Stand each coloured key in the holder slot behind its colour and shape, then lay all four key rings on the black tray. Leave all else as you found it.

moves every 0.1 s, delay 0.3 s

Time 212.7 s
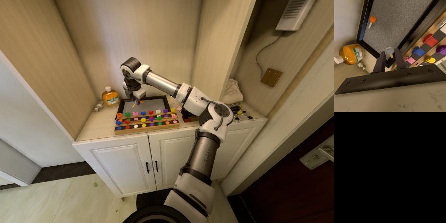C538 R459589386485590541581535453026e546562324 E488538

R502502478514490490500
R501505480514490490500
R501508481514489491500
R502510482514489491500
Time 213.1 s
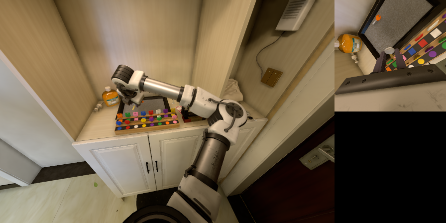C538 R459587377489582557591531473026e552558319 E488538

R502511483514489491500
R501512485514490490500
R500512487514490490500
R500512490513490491500
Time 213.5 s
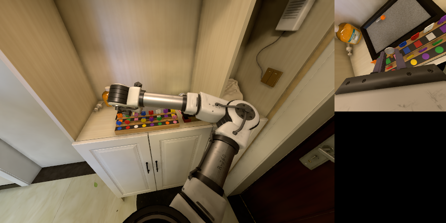C538 R460590369490570571597521493026e556557315 E488538

R501511492512491492500
R501508495510493494500
R500505498507495496500
R500503499503497498500
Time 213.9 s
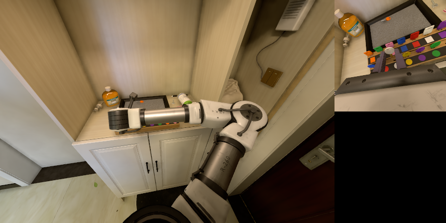C538 R460596364487555583599506512026e558556313 E488538

R500501500501499499500
hold
hold
R500503500
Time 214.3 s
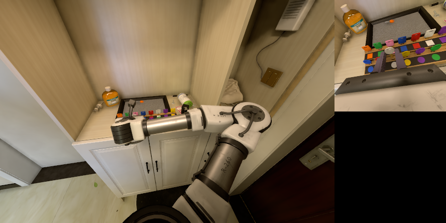C538 R460597363485550585599502517026e559556312 E488538

R500506500501500500500
R500507499
R500505499
R500504500
